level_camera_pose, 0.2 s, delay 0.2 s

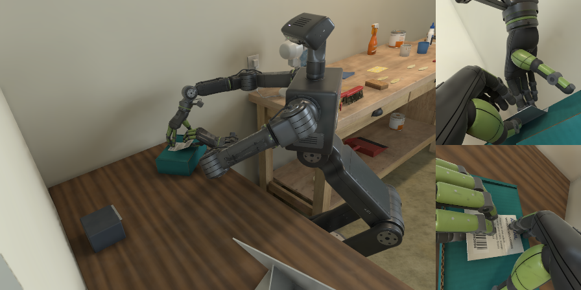R -233 683 1296, 8 100 3, -77 9 -63, 96, tips 15 -12 123, 21 106 124, 3 108 125, -12 106 122, -27 103 103. L -199 669 1247, -88 42 24, 41 91 -8, 20, tips 15 -28 124, 21 -63 125, 4 -63 125, -12 -63 122, -28 -66 109. Base. Camera 778, -5 49 87, 100 10 0
R442671574508600503423509437096t500500500i500500500m500500500r500500500l500500500 L450667562412542524541591492020t500500500i500500500m500500500r500500500l500500500 B500500500

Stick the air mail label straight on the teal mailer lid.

R442672574511599504423511437096t500500501m500501501l500502500 L451667561412542524541591492017t500497500m500499500
